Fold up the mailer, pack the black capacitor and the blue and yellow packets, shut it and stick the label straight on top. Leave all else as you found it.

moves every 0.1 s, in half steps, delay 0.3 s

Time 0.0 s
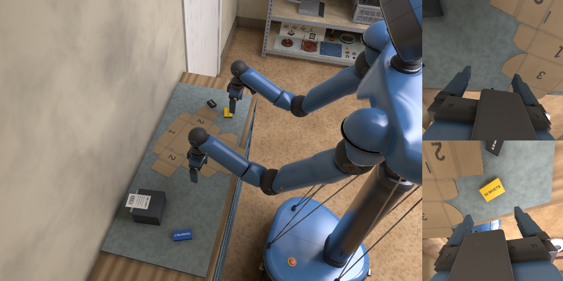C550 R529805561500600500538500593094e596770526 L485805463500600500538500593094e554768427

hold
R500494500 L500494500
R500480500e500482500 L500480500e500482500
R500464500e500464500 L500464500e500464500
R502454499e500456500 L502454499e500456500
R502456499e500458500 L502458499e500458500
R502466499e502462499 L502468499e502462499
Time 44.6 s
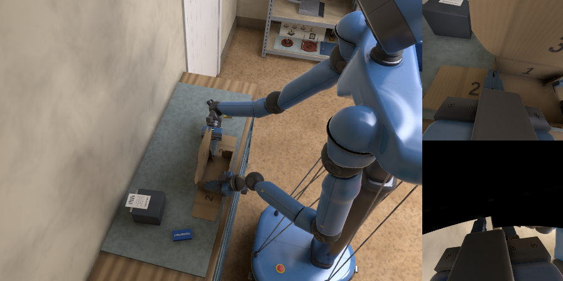C550 R496818496478534409597500477034e572761518 L492816452417551522526500597002e595772383

R530488558516506498488
R530490558515492509500
R525496554512476521477
R517502548509462531500
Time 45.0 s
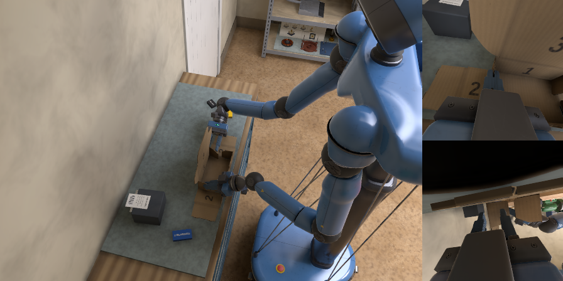C550 R500817504472541413595500470034e582765517 L492816452417551522526500597002e595772383

R513508543511456540470
R515508542517454548500
R519506541524456550500
R523502535533464548500
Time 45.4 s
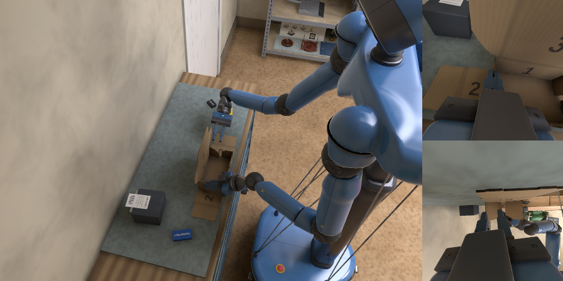C550 R505816515482544412597521490008e575760525 L492816452417551522526500597002e595772383

R522500531540472547500
R525498531541470549500
R526496536538464552500
R525496539535458551500
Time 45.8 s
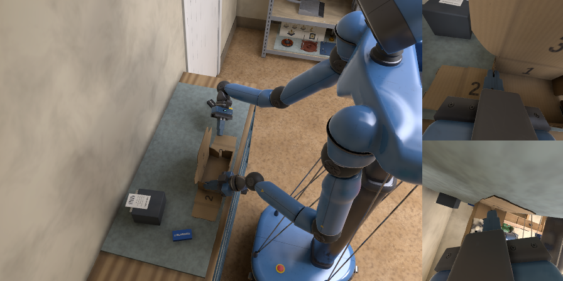C550 R510817524489557418581553526000e578762524 L492816452417551522526500597002e595772383

R523498538531454549500
R516498533524460540500
R511500524515468526500
R507500512508482514500
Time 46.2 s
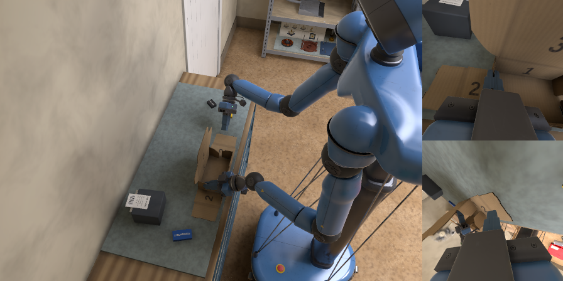C550 R515816532484573433544566561000e586766520 L492816452417551522526500597002e595772383

R501500504
hold
hold
R499508498 L499506498502500496500
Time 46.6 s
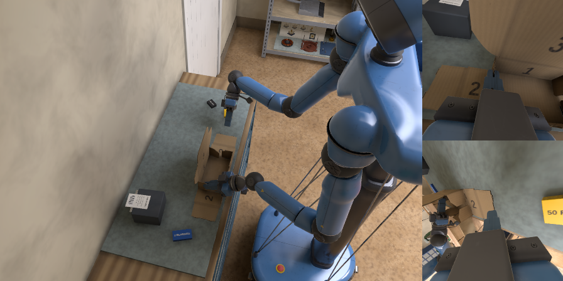C550 R518816537484576438519564574000e587766521 L492816452417551522526500597002e595772383

R498516497 L499504498505500496500
R496524498502498499500 L498502497508500497500
R496528498 L498498497509500495500
R496526498 L499498498508500497500
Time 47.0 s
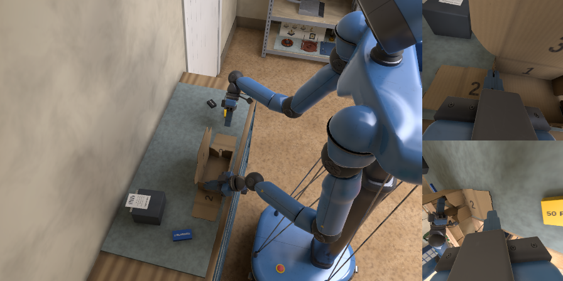C550 R518818536484576437519565574000e587766520 L491816452417551523526498597002e596772383

R495520494 L500498497507500499500
R492510473
R488500453
R487482451 L500502500498500501500
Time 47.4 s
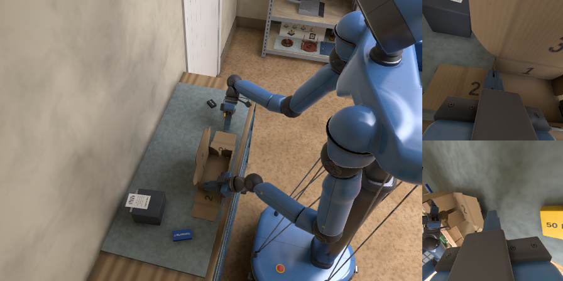C550 R517823536485577438519564574000e586766521 L491816451418552526526492596002e597772383

R490466455500500500540 L501504502496500501500
R488460456500500503540 L503504508496502501500
R487464454501500507540 L502504509496502501500
R482468451501500517540 L502506506496502501500
